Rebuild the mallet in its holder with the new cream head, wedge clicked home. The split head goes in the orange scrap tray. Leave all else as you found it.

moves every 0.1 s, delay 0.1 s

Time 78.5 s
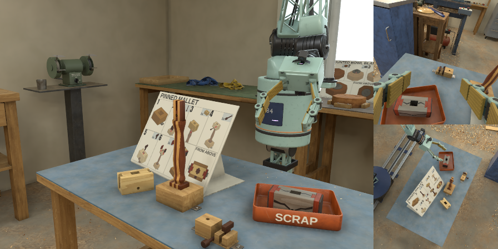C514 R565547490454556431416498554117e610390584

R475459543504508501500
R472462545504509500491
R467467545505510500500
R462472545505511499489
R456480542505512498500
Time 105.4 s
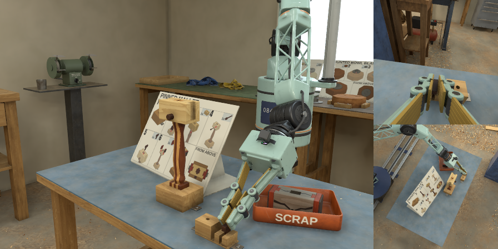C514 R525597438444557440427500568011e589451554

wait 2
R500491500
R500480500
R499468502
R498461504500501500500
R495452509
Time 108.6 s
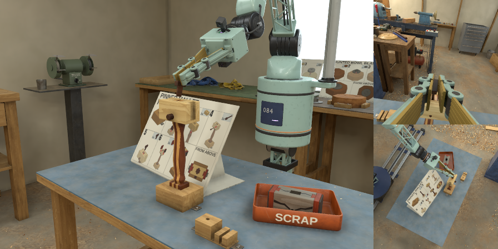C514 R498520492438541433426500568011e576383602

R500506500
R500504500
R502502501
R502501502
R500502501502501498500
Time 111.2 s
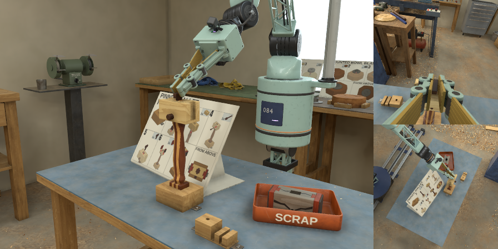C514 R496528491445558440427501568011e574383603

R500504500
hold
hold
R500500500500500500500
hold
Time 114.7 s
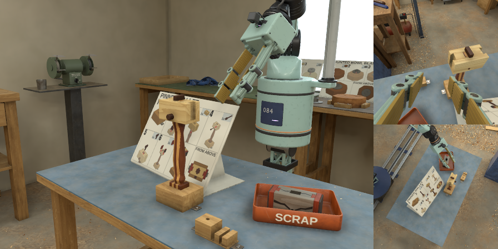C514 R531531483446575462456514589062e597382595

R529521491502513487500
R529521492502515487500
R530523491502516486504
R534526489503518484500
R538529488503519482500
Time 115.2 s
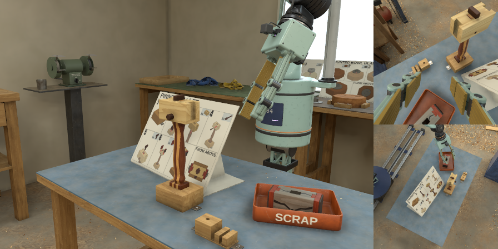C514 R546542478456587478485517597072e601390586

R542534487503521481500
R545538486503522480500
R548541484503521481500
R548542484502519482500
R546542485501517484500
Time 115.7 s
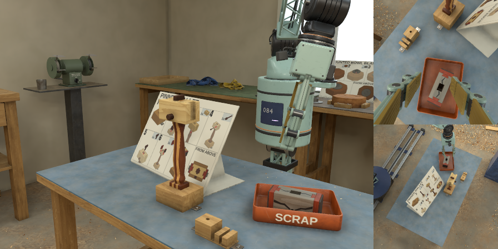C514 R569560471480598496526509596072e603408571

R542542486501514487500
R536538488500510490500
R529533490500507492500
R519524494499505494500
R510518497499504495500
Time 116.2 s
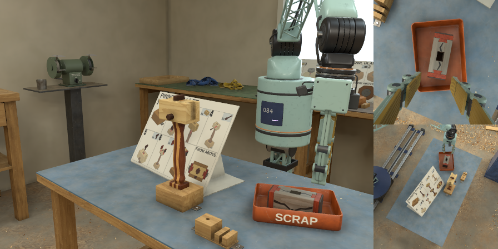C514 R588579464497600501546501589072e605427560

R504510499
R499504500
hold
hold
R500501500
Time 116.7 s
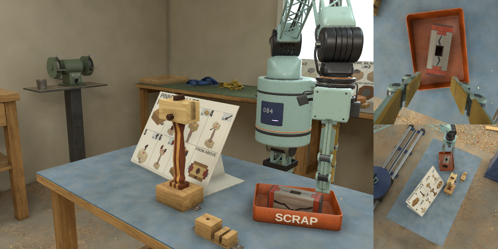C514 R590583464500600500548500587072e605430559

R500510500
R500520500
R499529500
R499530500
R500525500
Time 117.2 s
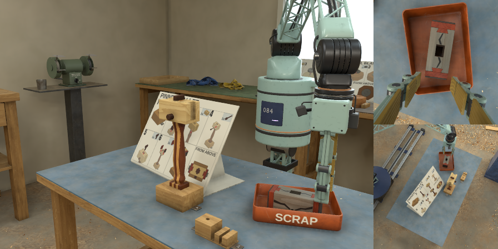C514 R590592464500600500548499587072e604434557

R500517500
R500509500
R500505500
hold
hold
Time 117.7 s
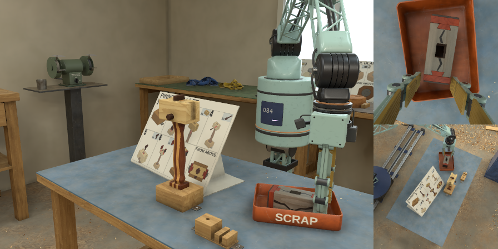C514 R590598464500600500548500587072e604440555

hold
R500500500500500500473
hold
hold
hold
hold
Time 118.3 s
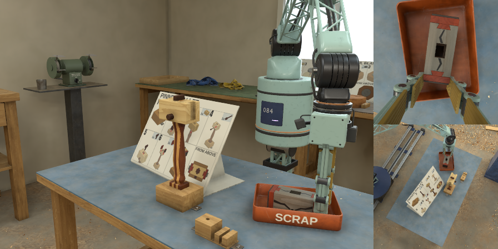C514 R590598464500600500548500587055e604440555

hold
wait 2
R500490500
R500480500
R500469500
R499467500
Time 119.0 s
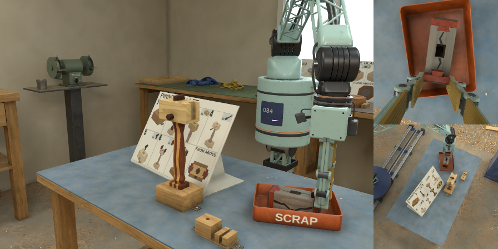C514 R590593464500600499548501587054e604437556

R496463501
R490459502500501500500
R479456504500502501500
R468453506500502501500
R459452506499503502500
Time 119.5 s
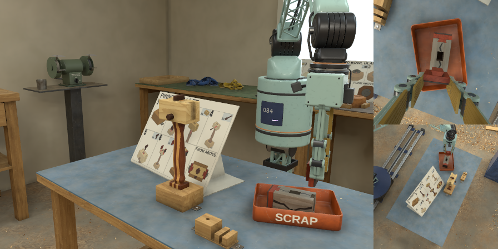C514 R584572465499600498550502587054e603424562

R455454507498504502500
R454457508498505503500
R452459508498505503500
R451460508497506504500
R451462508497506504500
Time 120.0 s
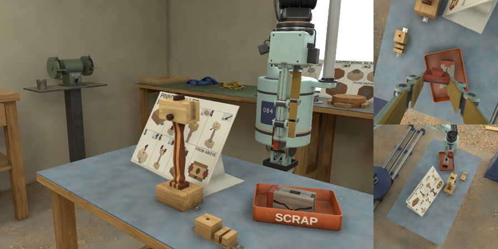C514 R561550469495600494556508582054e593410573

R450462509497506505500
R449464509497506505500
R448465509497505504500
R447466509497505503500
R448469508498504503500
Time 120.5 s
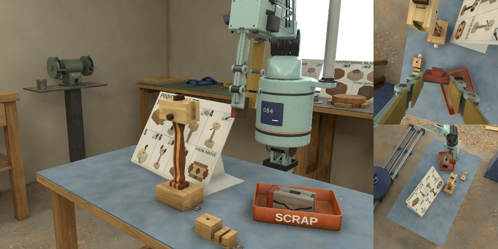C514 R535531473489599488563516576054e583400583

R451471508498503503500
R457479507499503503500
R465486506
R476495504500501502500
R486501502499501502500
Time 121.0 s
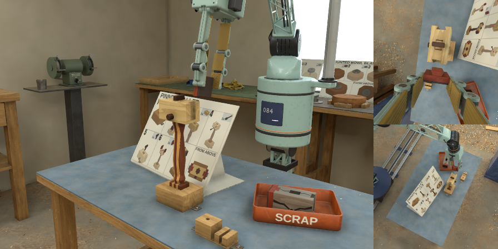C514 R513519477486598487567519572054e573397589

R494503501
hold
hold
hold
R500504500500499499500
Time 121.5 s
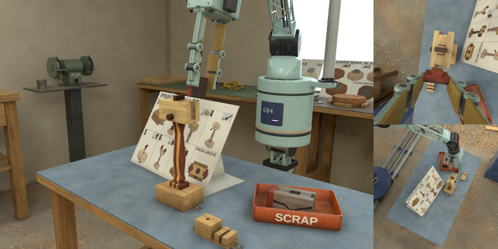C514 R510520477484598486567521571054e571397590

R499507501499499499500
R499509501499499499500
R499507501
R497505502
R496505503
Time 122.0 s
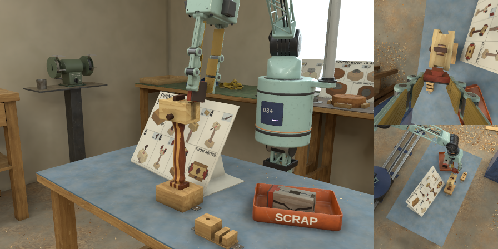C514 R510523478486598485566521572054e570398590

R497505503
R499506502
R502505502
R503502502501500500500
R501501500504500497500
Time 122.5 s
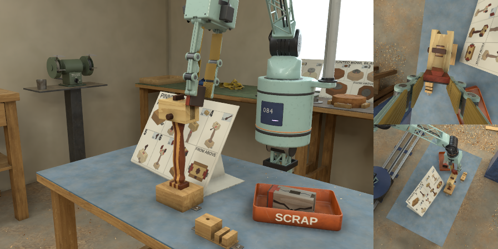C514 R509526479486598485566521572054e570398590

R497503497508500493500
R495506495510500491500
R497506496509500492500
R499504498505500495500
R500502499
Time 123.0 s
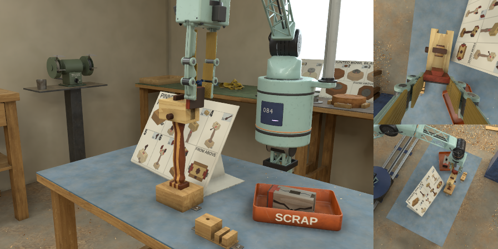C514 R508527478497600498568504574054e564412582

hold
hold
hold
R499507499501500499500
R498514499502500498500
